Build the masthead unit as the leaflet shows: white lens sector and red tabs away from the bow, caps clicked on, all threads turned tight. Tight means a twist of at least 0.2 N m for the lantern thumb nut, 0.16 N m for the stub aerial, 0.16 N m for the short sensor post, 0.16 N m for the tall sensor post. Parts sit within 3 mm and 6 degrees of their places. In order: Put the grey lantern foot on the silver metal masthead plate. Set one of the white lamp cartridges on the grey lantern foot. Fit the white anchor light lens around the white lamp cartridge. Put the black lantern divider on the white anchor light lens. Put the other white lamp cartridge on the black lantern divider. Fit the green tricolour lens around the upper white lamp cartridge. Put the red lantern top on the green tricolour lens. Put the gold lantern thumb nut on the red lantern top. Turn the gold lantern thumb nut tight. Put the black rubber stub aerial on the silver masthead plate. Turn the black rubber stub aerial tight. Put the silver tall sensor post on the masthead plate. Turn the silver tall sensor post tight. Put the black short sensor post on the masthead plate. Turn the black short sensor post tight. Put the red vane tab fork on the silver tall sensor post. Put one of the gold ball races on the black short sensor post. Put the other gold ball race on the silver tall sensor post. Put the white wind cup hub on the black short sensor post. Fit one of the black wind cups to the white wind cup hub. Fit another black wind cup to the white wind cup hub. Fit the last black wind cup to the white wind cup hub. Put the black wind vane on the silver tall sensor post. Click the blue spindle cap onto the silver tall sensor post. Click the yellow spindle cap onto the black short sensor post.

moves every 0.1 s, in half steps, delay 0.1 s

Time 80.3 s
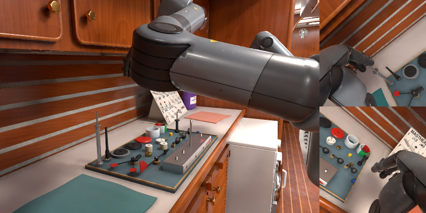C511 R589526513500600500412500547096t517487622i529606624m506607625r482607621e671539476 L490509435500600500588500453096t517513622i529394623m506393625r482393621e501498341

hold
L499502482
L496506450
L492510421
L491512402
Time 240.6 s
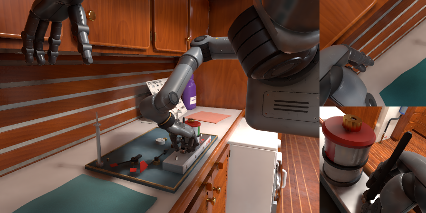C511 R523581453501595531600496509026t516525623i525568624m506568624r487540563e545487487 L455498361499600500586500450096t517513622i529394623m506393625r482393621e539453282

Rm500501500
Rr500500501
hold
hold
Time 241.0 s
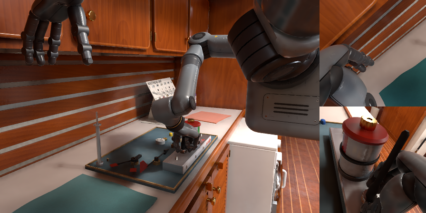C511 R524581453492595530593496537027t517525623i526569624m506569624r487540566e543485485 L456498361500600500586501450096t517513622i529394623m506393625r482393621e538454282

hold
R503498500500474497500
R504498501500462497500t501510498i500495499m500495499r500500499
R500500500500514500500t500502500i500498500m500498500r500500501
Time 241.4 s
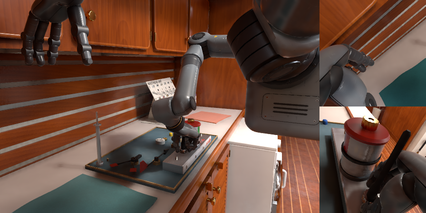C511 R524581453491595530590495543027t517525623i526569624m506569624r487540566e543485485 L455498361500600500586500450096t517513622i529394623m506393625r482393621e538454282

R496500502500580500500t500508498i500497499m500497499r500500499
R494500503500614500500t502520494i499492498m500492497r500500498e519522523
R493502504500622500500t504528489i499488496m500489495r500500497
R496502507500622500500t504526491i499489497m500491496r500500497e540516540
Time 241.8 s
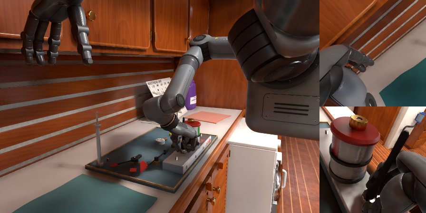C511 R523581453503595531600495504019t515529623i525565624m506564623r487540565e545488487 L455498360500600500586501450096t517513622i529394623m506393625r482393621e538454282

R499500507499622501500t504524492i499488497m500490497r500500497e551508548
R500500508499622501500t505521493i499489497m500491497r500500497
R502502507499622501500t504515495i499492498m500494498e581496557
R502502507499622501500t501506498i500498499m500498499r500500501
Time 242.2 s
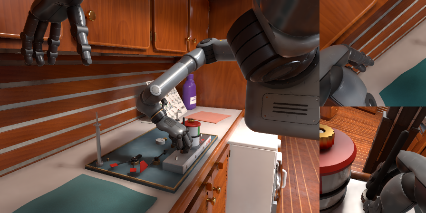C511 R523580453526595517566496425017t515531623i525564624m506563623r487540562e555490497 L455498361500600500586500450096t517513622i529394623m506393625r482393621e538454282

R504502507499608499500t499500500i500501500m500501500r500500502e592482545
R504502501499526499500t499500500i500502500m500502500e519496509
R503502494500434500500t501499500i500502500m500502500
R500502492500388500500m500500499e411516452
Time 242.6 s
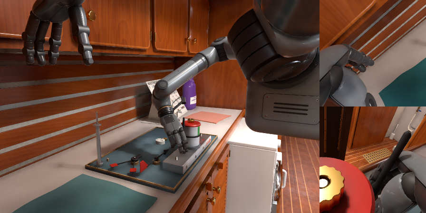C511 R523580454532595499511495401021t514529623i525566624m506566624r487540563e569488504 L456498361499600500586501450096t517513622i529394623m506393625r482393621e538454282

R497500492500380497500i500499500
R501498493501380499500e427502446
R507498496500380500500t500502499
R510498498500378500500t500501500m500499500e453486456
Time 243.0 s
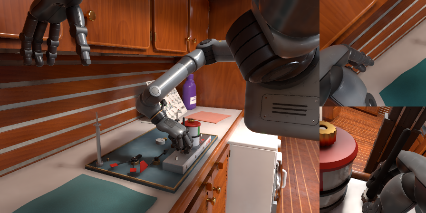C511 R523581453522595522582495443023t515528623i525567624m506566623r487540563e552490494 L455498360500600500586500450096t517513622i529394623m506393625r482393621e538454282

R510498498501378499500t502498501i500502501m500501502r500500504e460480460
R507498498503378500500t502504500i500499500m500500501e472472468
R506500497501394501500t503520494i499492498m500493498r500500501
R503500497500476500500t504533487i499484495m500487494r500500497
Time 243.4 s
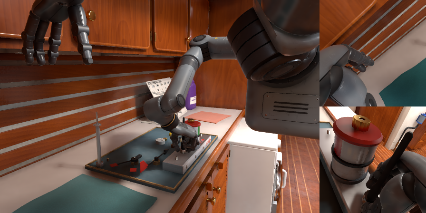C511 R524581454496595531596495528024t517526623i525567625m506567624r487540566e544487486 L455498361500600500586500450096t517513622i529394623m506393625r482393621e538453282

R500498500500568500500t503529488i499486495
R496500502500612500500t503526491i499486496m500489496r500500497e516522521
R496500502500620500500t503522493i499489497m500491497r500500497 Le501496501
R497500503500622500500t503518494i499491497m500493497e538512538
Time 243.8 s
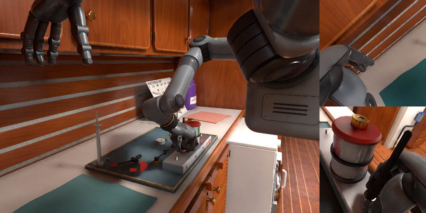C511 R523581453504595531600495504018t516531623i525565624m506565623r487540563e545488487 L455498361500600500586500450096t517513622i529394623m506393625r482393621e538453282

R497500503499622501500t503513496i499493498m500495498r500500497
R499500504499622501500t502509498i500495499m500497499e565500553
R500500506499620501500t501506499i500497500m500499500
R500500506500620500500t500502500i500499500r500500501e592488553
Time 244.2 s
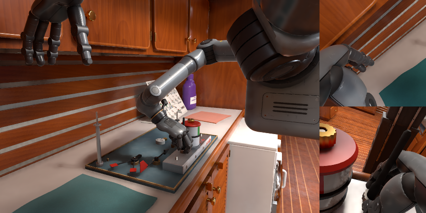C511 R523581454527595517565495424019t517530623i525565624m506564623r487540559e555490497 L455498361500600500586500450096t517513622i529394623m506393625r482393621e539453282

R502500504500604500500t500501500i500500499m500501500
R500500500500524500500t500500499i500501500m500502500
R501500496499434501500t500499499i500502500m500502500e447512475
R500502492500388500500i500502500m500502500e411512452
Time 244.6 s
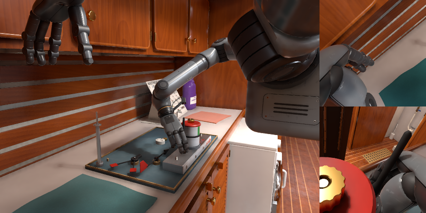C511 R523580454532595499511495401021t516529623i525567624m506566624r487540560e569489504 L456498361499600500586501450096t517513622i529394623m506393625r482393621e538454282

R498500493501378499500i500501500e410506444
R501500493501376499500i500499500m500500499
R507498496500376500500m500499500e440494450
R510498498500376500500t500498500i500499500r500500502e452482455
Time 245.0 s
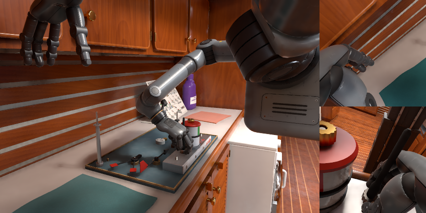C511 R523581453522595522581494442024t516527623i525568624m506568624r487540560e552491494 L455499360500600500586500450096t517513622i529394623m506393625r482393621e539454282

R508498500501380501500t501498501i500498500m500500501r500500507e463478463
R507498498503378500500t501506500i500497500m500499500r500500506
R504498498503394500500t502522494i499490497m500491497r500501501
R501498499500476500500t504536485i499483494m500484493r500500497
